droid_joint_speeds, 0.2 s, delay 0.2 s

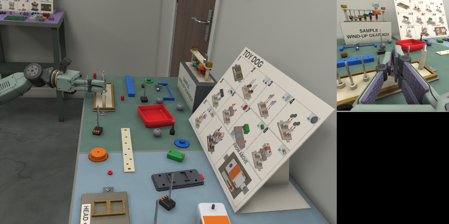R joints -106 47 74 110 74 40 48, 737 281 55, 94 -34 0, -34 -94 0, 3. Torso joints 544. Base. Camera 750 -743 497, 21 86 -46, 98 -18 10

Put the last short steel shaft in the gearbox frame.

[-0.01, -0.03, 0.01, -0.01, 0.00, 0.01, 0.04, 1.00, 0.000, 0.000, 0.000, 0.00]
